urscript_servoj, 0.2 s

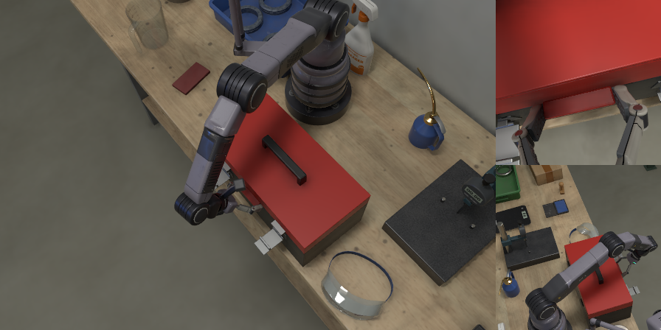R joints 27 68 66 13 89 13, 410 -155 132, -49 50 -71, 71 71 1, 70. Camera 841 -11 1166, -45 -14 -89, -13 99 -9
servoj([0.4658, 1.1899, 1.1478, 0.2298, 1.5558, 0.2241])
rq_move(62)

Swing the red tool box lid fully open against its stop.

servoj([0.4608, 1.1207, 1.2115, 0.2195, 1.5202, 0.2328])
rq_move(92)
